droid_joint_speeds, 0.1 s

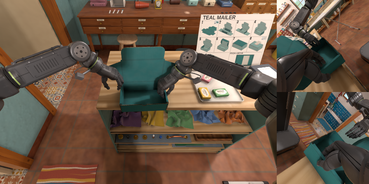R joints 76 38 -87 77 115 -71 -76, 524 -127 881, 1 -3 -100, -31 95 -3, 3, tips 14 30 104, 18 47 106, 4 44 105, -11 40 102, -23 41 92. L joints 79 44 -83 92 108 -63 -48, 520 111 941, 0 0 -100, -3 100 0, 31, tips 13 -17 104, 18 -61 106, 3 -61 105, -11 -61 102, -23 -64 92. Torso joints 709. Base. Head 0 50. Camera 131 0 1375, 64 0 -77, 0 -100 0

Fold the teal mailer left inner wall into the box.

[0.00, 0.00, 0.00, 0.00, 0.00, 0.00, 0.00, 1.00, 0.022, -0.141, 0.041, 0.010, 0.091, 0.031, 0.001, 0.031, 0.011, 0.000, 0.021, 0.001, 0.000, 0.010, 0.000, 0.00, 0.00, 0.00, 0.00, 0.00, 0.00, 0.00, 0.61, 0.000, 0.000, 0.000, 0.000, 0.000, 0.000, 0.000, 0.000, 0.000, 0.000, 0.000, 0.000, 0.000, 0.000, 0.000, 0.000, 0.000, 0.000, 0.00, 0.00, 0.00]
